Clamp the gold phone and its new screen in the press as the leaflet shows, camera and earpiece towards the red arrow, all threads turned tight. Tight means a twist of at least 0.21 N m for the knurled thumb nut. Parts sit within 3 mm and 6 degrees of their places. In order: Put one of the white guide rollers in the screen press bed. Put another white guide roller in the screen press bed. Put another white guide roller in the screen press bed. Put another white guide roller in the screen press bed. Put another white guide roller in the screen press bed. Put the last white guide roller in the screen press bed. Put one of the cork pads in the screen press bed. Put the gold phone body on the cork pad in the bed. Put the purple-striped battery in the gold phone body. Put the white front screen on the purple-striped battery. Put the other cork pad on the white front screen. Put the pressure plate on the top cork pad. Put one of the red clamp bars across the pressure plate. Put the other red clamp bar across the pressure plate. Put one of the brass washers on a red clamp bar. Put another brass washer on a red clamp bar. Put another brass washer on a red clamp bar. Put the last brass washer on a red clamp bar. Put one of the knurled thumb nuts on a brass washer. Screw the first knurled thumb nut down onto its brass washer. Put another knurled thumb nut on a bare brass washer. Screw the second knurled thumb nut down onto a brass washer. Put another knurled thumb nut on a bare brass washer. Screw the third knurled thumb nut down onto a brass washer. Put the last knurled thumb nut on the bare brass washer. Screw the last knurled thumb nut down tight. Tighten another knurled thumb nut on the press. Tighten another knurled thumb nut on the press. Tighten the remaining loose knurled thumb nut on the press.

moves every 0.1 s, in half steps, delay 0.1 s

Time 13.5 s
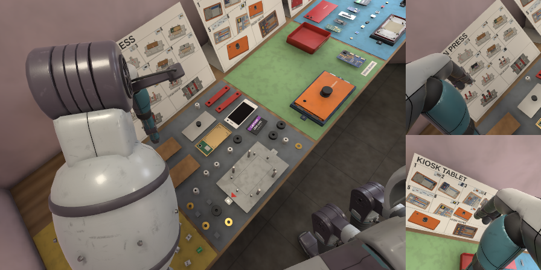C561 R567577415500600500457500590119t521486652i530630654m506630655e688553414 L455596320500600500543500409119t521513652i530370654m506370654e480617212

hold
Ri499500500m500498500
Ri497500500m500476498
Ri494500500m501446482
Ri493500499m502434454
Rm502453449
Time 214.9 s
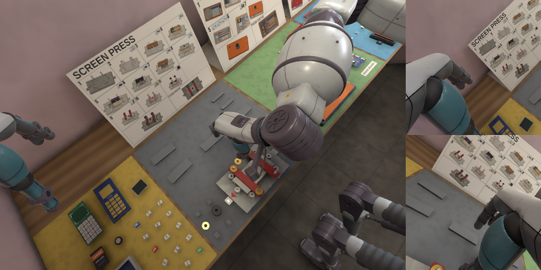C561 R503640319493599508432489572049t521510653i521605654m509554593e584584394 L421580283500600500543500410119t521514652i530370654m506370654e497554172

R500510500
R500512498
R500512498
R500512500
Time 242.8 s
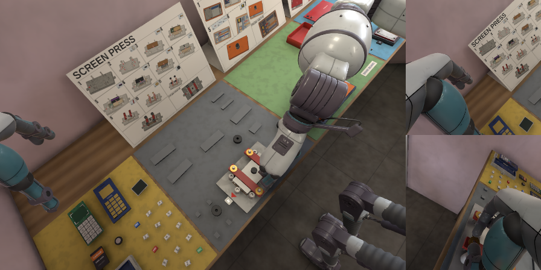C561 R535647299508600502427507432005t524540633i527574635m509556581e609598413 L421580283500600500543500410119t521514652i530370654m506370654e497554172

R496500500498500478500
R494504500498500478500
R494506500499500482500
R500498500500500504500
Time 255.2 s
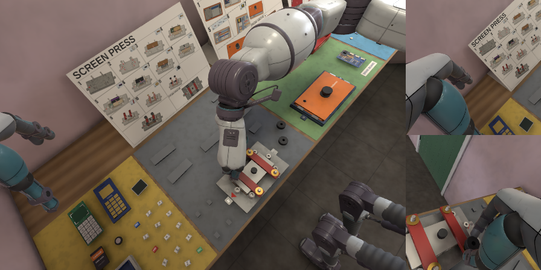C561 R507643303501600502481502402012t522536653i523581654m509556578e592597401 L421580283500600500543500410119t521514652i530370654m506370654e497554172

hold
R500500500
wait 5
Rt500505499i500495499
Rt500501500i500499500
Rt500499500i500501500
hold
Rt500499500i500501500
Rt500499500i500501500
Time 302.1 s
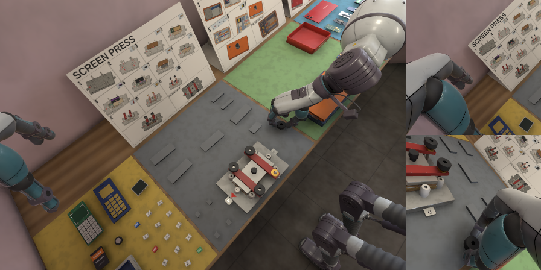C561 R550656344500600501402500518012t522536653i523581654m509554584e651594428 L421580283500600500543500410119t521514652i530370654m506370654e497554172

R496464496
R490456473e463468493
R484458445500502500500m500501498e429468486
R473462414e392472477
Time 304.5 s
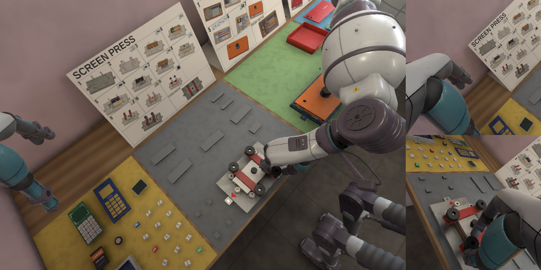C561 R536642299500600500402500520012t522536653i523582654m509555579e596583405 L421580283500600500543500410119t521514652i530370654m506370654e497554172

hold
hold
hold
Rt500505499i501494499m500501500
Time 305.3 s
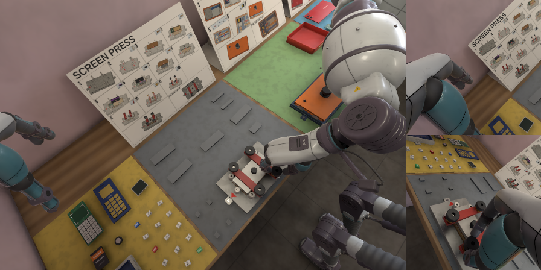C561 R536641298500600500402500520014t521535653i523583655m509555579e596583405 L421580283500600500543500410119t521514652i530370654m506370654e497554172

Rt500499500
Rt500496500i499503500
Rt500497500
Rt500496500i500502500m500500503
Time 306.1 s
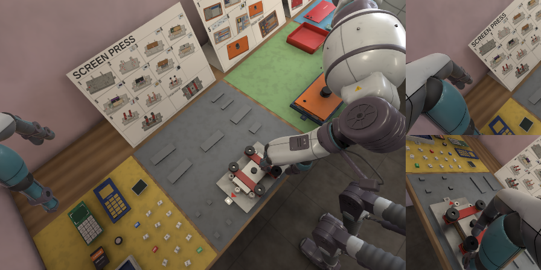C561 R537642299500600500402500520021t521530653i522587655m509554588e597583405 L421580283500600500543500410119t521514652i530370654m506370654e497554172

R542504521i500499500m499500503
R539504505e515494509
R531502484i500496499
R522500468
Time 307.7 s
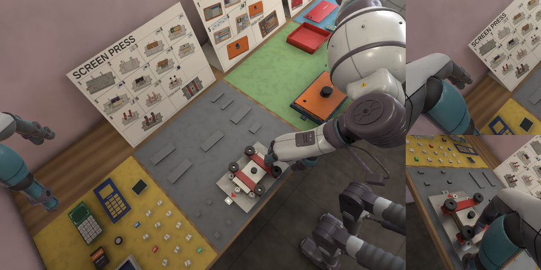C561 R542643303501600500402501519023t521529653i522591655m508554592e600584408 L421580283500600500543500410119t521514652i530370654m506370654e497554172

R529498484i500494500
R519500466i500499500
R506502455
R492502448
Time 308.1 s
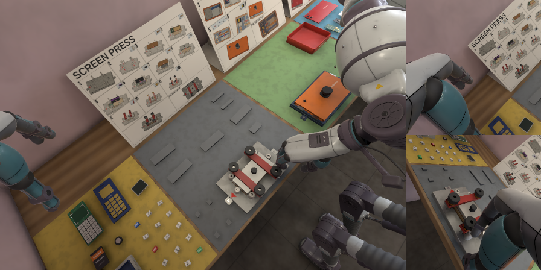C561 R548642299500600500402500520019t521529653i523583654m508554592e600583408 L421580283500600500543500410119t521514652i530370654m506370654e497554172

R474502456i499506501
R464504471i499507501e465498469
R463504495i499507501e489496491
R471500516
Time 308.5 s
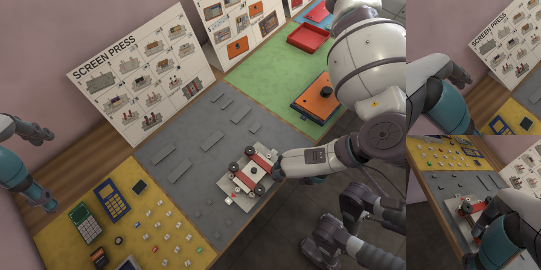C561 R542643291501600501402501520021t521529653i522587655m508554592e591583400 L421580282500600500543500410119t521514652i530370654m506370654e497554172

R483498533
R496500544i499501500
R508500552
R522502546i498494499
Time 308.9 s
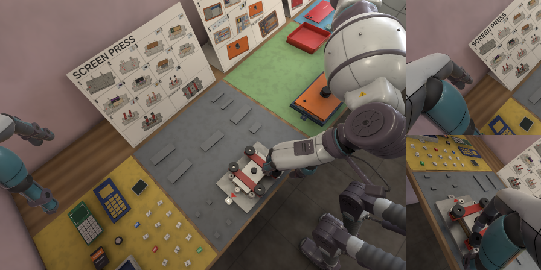C561 R539643298501600500402501519025t521529653i522595655m508554592e595583404 L421580282500600500543500410119t521514652i530370654m506370654e497554172

R532500528i499492499e534494523
R535500505i500492499
R529500484i500494499
R520500468i500497500
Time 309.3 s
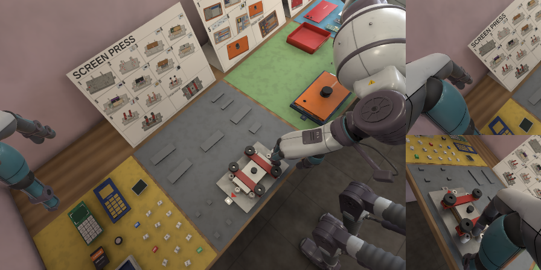C561 R546643303500600500402500520022t521529653i522588655m508554592e603583409 L421580283500600500543500410119t521514652i530370654m506370654e497554172

R506500453
R492502446
R474504456i499505501
R466504473i498507501e468494470
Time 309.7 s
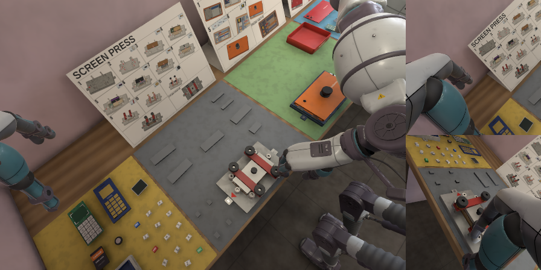C561 R547643294500600500402500520019t521529653i523582654m508554592e595584403 L421580283500600500543500410119t521514652i530370654m506370654e497553172

R466502497e489496489
R473500516i499505500e511498509
R483498533
R494498545
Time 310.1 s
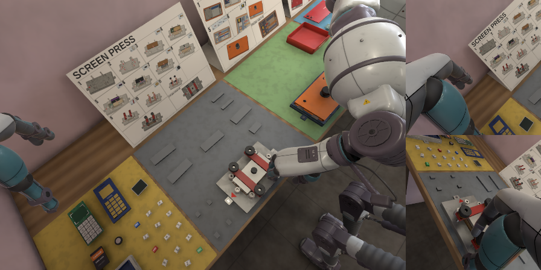C561 R540643293501600500402501519021t521529653i523586655m508554592e591583401 L421580283500600500543500410119t521514652i530370654m506370654e497554172

R508500554
R522500546i498495499
R532500528i499493499
R535500507i500493500
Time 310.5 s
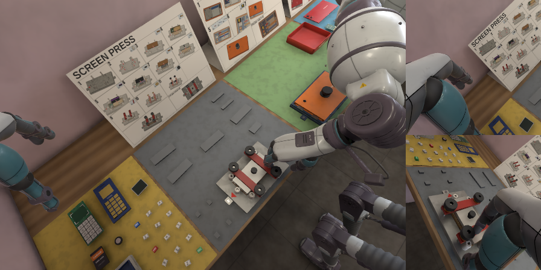C561 R542643302501600500402501519024t521529653i522592655m508554592e600584407 L421580283500600500543500410119t521514652i530370654m506370654e497554172

R529500484i500494500e491492493
R520500468
R506500455
R492500446500498500500
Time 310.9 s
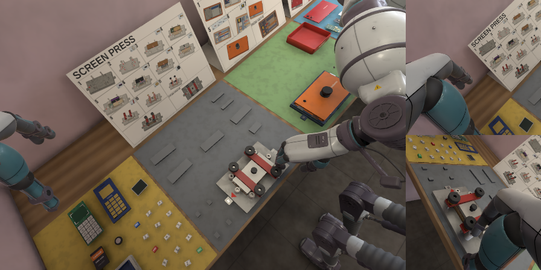C561 R548643298501600500402501520019t521529653i523582654m508554592e598583406 L421580283500600500543500410119t521514652i530370654m506370654e497554173

R474500454i499503500
R466502471i498506500
R466502497i498505500
R473502516i499503500m500500501e508498505
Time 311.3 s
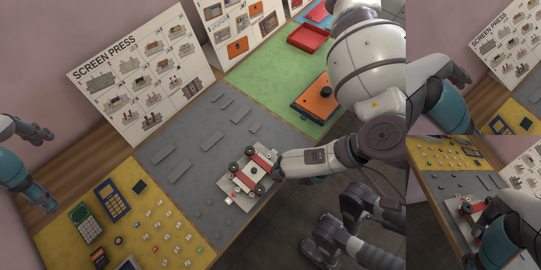C561 R542643291501600501402501520020t521529653i522586654m508554592e591584400 L421580282500600500543500410119t521514652i530370654m506370654e498554172

R485500533e528496522
R491500539i499503501e534498527
R499500534
hold
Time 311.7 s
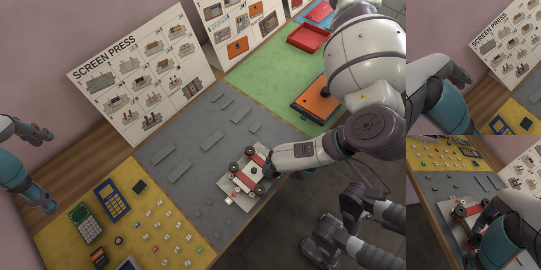C561 R539643297501600501402500519024t521529653i522593655m508554593e595583404 L421580282500600500543500410119t521514652i530370654m506370654e497554172

R504502506i499494499
Ri499492499
Ri500491499
R506502504i500490499
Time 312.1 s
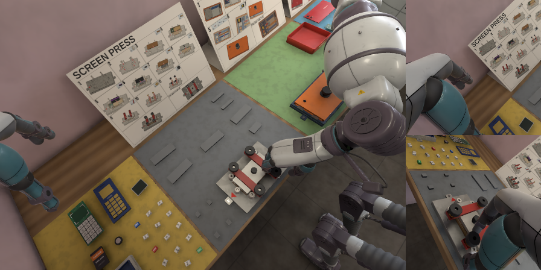C561 R539643298500600501402500520024t521529653i521593655m508554593e596583404 L421580283500600500543500410119t521514652i530370654m506370654e497554172

R516502519i501489498
R524504528i501488498
R532504524i501487498
R533502509i501487498
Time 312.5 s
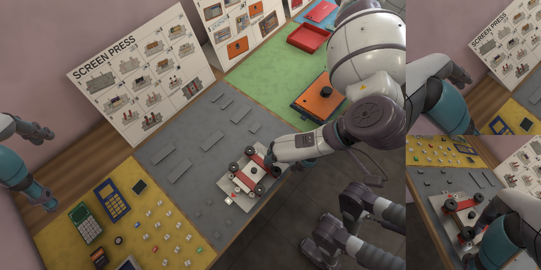C561 R541644302500600501402500520023t521529653i522590655m508554593e600584407 L421580283500600500543500410119t521514652i530370654m506370654e497554172

R531500491e502494502
R526500476i500494499e483494487
R517500463i499499500e466496477
R507502461i499502501e459500469
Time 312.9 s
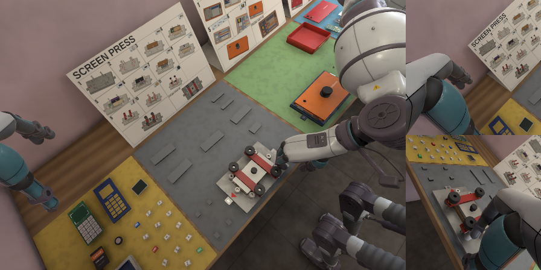C561 R548644299500600501402500520017t521529653i523579653m508554593e599584406 L421580283500600500543500410119t521514652i530370654m506370654e497554172

R500500476i498504501
R499500492i498505501
Ri498506500
Ri498507501
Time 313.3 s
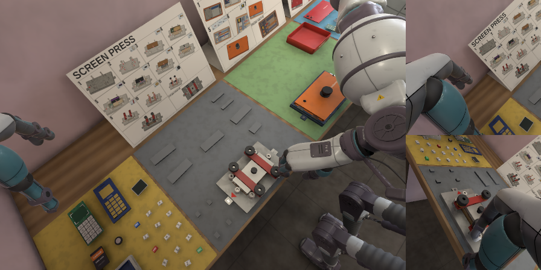C561 R548644295501600501402500520018t521529653i523581654m508554593e595584404 L421580283500600500543500410119t521514652i530370654m506370654e497554172

R502500500i498508501
R506498500498500500500i498508501
R508492499498498500500
R498480502500494500500i498506500
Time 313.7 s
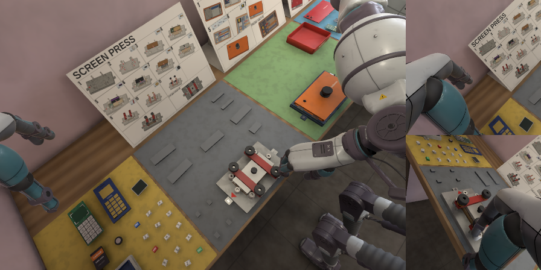C561 R549643295500600500402500519021t521529653i522586655m508554593e596584404 L421580283500600500543500410119t521514652i530370654m506370654e497554172

R490474503502482500500i499503500
R488480501500456500500i500499500e547490532
R492488501498434500500i500497500e570502547
R492494505498422500500
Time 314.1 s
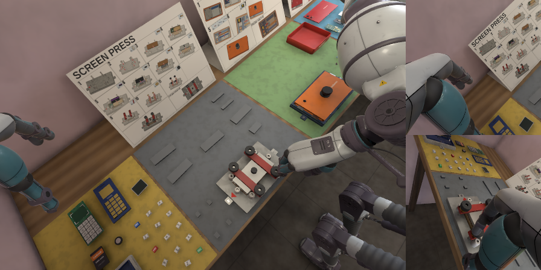C561 R547639295500600501400500497023t521529653i522590655m508554593e600581407 L421580283500600500543500410119t521514652i530370654m506370654e497554172

R489494507498420500500i500498500
R484498505496422498500e555496530
R480498504496426498500e538486521
R478498506496430500500e519500509
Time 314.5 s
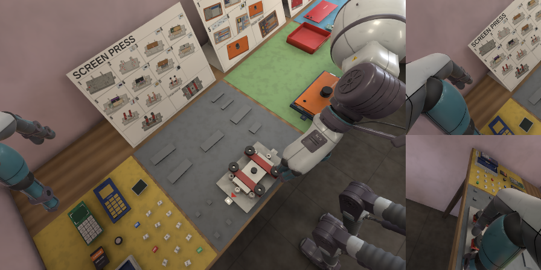C561 R544638296501600502421502439022t521529653i522588655m508554593e614580416 L421580283500600500543500410119t521514652i530370654m506370654e497554172

R476500506496432500500e502518502
R475502508496432498500e485532493
R471504508498430498500
R472504506498438498500
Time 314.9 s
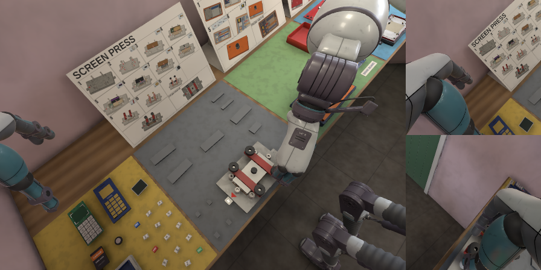C561 R540638298500600501454501411022t521529653i522588655m508554593e614583416 L421580283500600500543500410119t521514652i530370654m506370654e497553172

R478504502498454498500
R488504501500472498500
R496502500500488500500
hold
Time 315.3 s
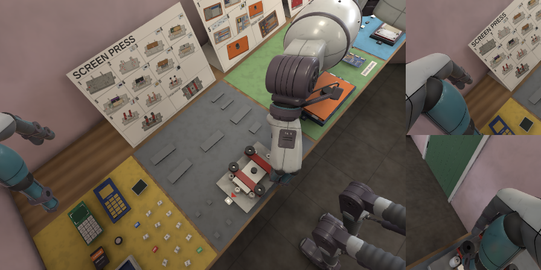C561 R536639298500600500482500402022t521529653i522588655m508554593e607592412 L421580283500600500543500410119t521514652i530370654m506370654e497554172

hold
hold
R500512502502500500500
R500522502
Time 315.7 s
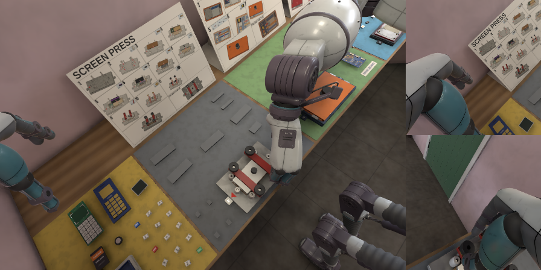C561 R536639298500600500482500402022t521529653i522588655m508554593e607592412 L421580283500600500543500410119t521514652i530370654m506370654e497554172

R500526500502502498500e498502500
R500522500
R500512500502500500500
R500504500
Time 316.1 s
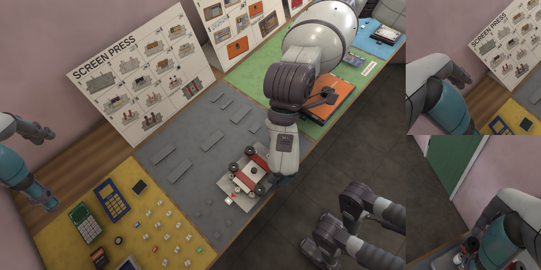C561 R536644299501600501481502402022t521529653i522588655m508554593e607593412 L421580283500600500543500410119t521514652i530370654m506370654e497554172

hold
Rt500501500i500497500
Rt500504500i501494500
Rt500508500i501491500
Rt500510500i501489500
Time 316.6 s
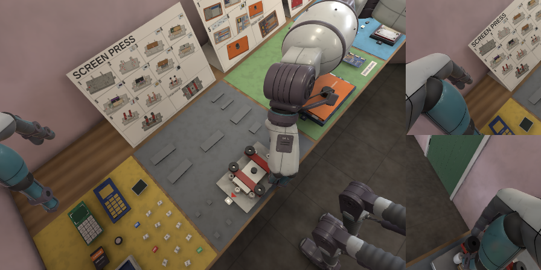C561 R536644299501600502482502402017t521531653i523584655m508554593e607593412 L421580283500600500543500410119t521514652i530370654m506370654e497554172

Rt500504500i500498499
Rt501505498i502491497m500500499
Rt502516495i503481493m500500496
Rt503526491i505471489
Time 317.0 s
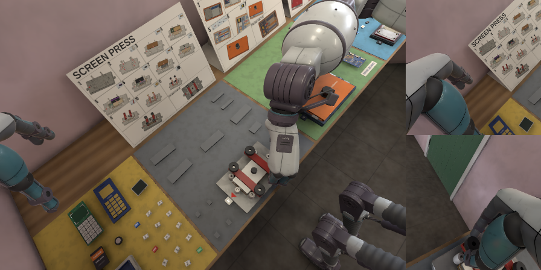C561 R536644299501600502482502402013t521535653i523582655m508554593e607593412 L421580283500600500543500410119t521514652i530370654m506370654e497554172

Rm500500496
Rt503526491i505471490m500500496
Rm500500496
Rt502519494i503477493m501500496
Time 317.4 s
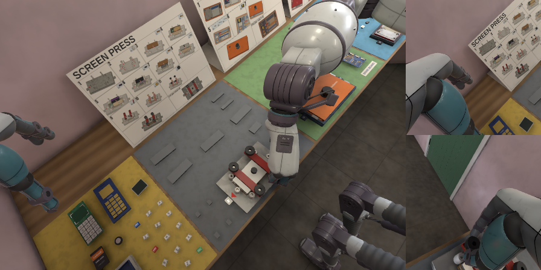C561 R536644299501600502482502402010t522537652i524580654m508554587e607593412 L421580283500600500543500410119t521514652i530370654m506370654e497554172

Rt501512497i501484496m501500496
R500500500500502500500t501509497i501487496m500500496
R500500500500516500500t501513497i501483495m500500496
R498500502500530500500t502512497i502485496
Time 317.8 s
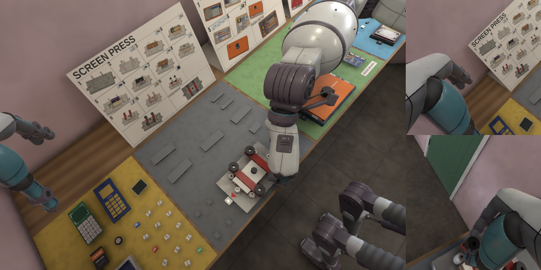C561 R536644298501600502481502402011t521536653i524580655m509554582e607593412 L421580283500600500543500410119t521514652i530370654m506370654e497554172

R500500502500532500500t502514497i502484496m500501498
R500500502500528500500t502517495i503481494
R500500502500526500500t502520494i503478493m500501499
R500500502500524502500t503523493i504476491e510476503
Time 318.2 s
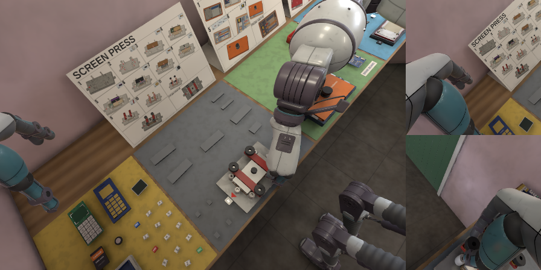C561 R536644298501600501459502409012t521536653i523580655m509555579e610589414 L421580283500600500543500410119t521514652i530370654m506370654e497554172

R500500502500524502500t504525492i505473490
R500500502500524500500t504527491i505472490
R500500502500524500500
R500500502502524500500
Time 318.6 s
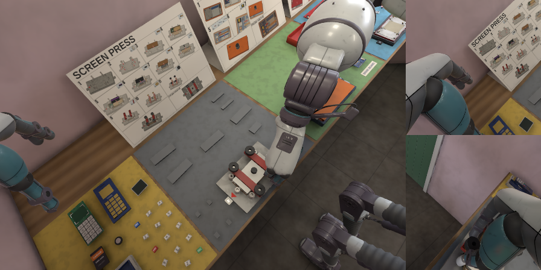C561 R536644298501600501446501416011t520536652i526579655m509556579e612586415 L421580283500600500543500410119t521514652i530370654m506370654e497554172

R500500502502526500500
R500500502500526500500t507526491
R500500502500524502500e504484502
R500500502502524500500
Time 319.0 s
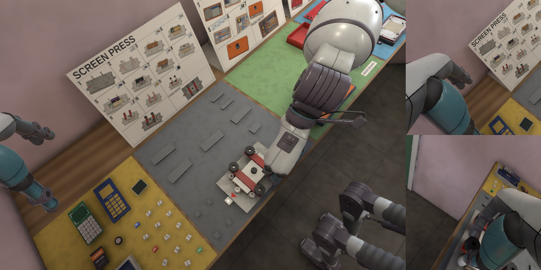C561 R536644298501600500430501428011t519537652i526579655m509556579e613583415 L421580283500600500543500410119t521514652i530370654m506370654e497554172

R500498502502524500500
R500500502500524500500t508526491
R500500502500524500500
R500500502502524500500
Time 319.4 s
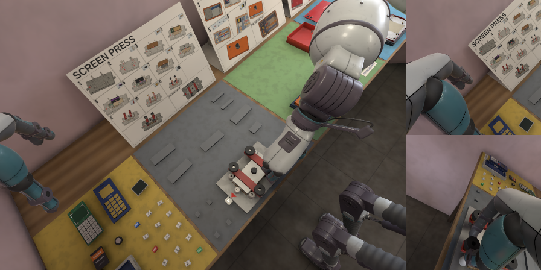C561 R536644299501600500420501440011t520537652i526579655m509556579e612582415 L421580283500600500543500410119t521514652i530370654m506370654e497554172

R502500502502524500500t506523493i501475491
R502500502502524500500t506526491i502472489
R502500502502524500500
R502500502502524500500i504473490e487492493
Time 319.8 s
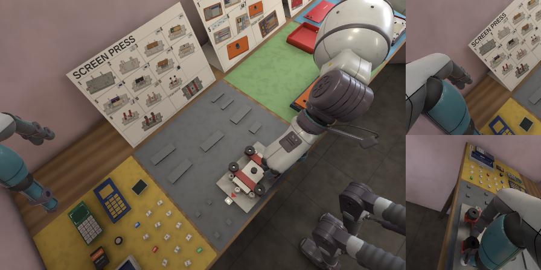C561 R536644299501600500411501454011t523536653i524579655m509556579e611583414 L421580283500600500543500410119t521514652i530370654m506370654e497554172

R502500502500524500500
R502500502500524500500
R502500502502524500500
R502500502502524500500
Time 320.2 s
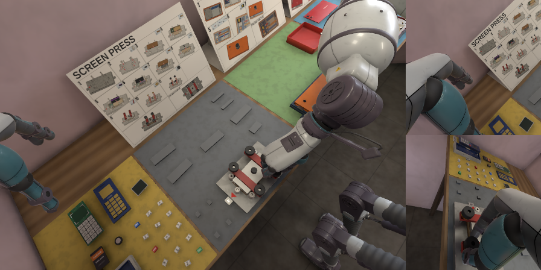C561 R536644299501600500404501471011t525536653i523579655m509555579e608583413 L421580283500600500543500410119t521514652i530370654m506370654e497554172

R502500502502524500500e481490487
R502500502502524498500t501526491
R502500502502524498500
R502500502500524500500
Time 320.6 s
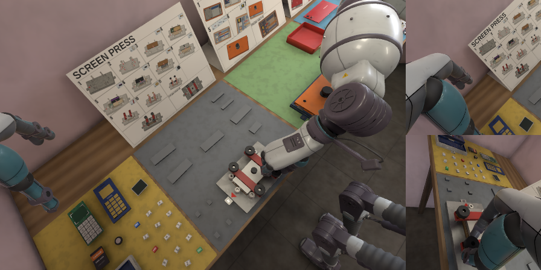C561 R536644299501600500401501488011t525536653i523580655m509555579e605582410 L421580283500600500543500410119t521514652i530370654m506370654e497554172

R502500502500524500500
R502500502502524500500
R502500502502524498500
R502500502502524498500e476488482
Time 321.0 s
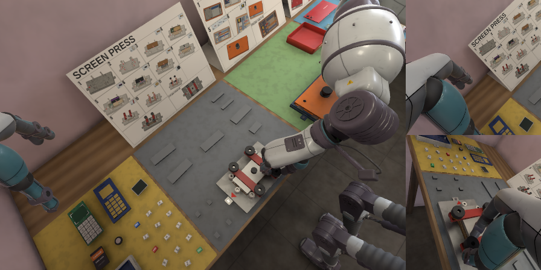C561 R536644299501600499400501505011t524536653i523579655m509555579e600582408 L421580283500600500543500410119t521514652i530370654m506370654e497554172

R502500502502524500500
R502500502502524500500
R502500502502522498500
R500500502502522498500t500526491i505472490
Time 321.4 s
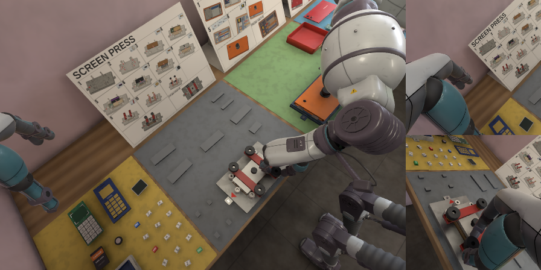C561 R536644299501600499403501523011t524536653i523579655m509555579e596581404 L421580283500600500543500410119t521514652i530370654m506370654e497554172

R502500502502524500500
R502500504500524500500e478496478
R502500504500524498500
R502500504502524498500
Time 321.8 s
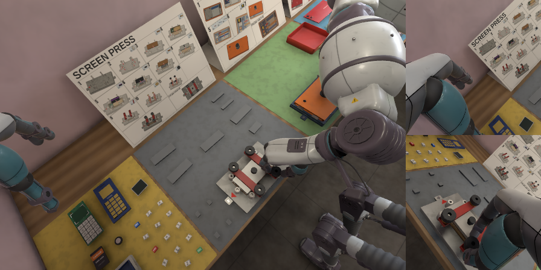C561 R536644299501600499408501539011t523536653i524579655m509555579e591581400 L421580283500600500543500410119t521514652i530370654m506370654e497554172

R502500504502524498500e478492480
R502500504502524498500e478470474
R502500504502524498500e480450474
R502500504502524500500e482438471
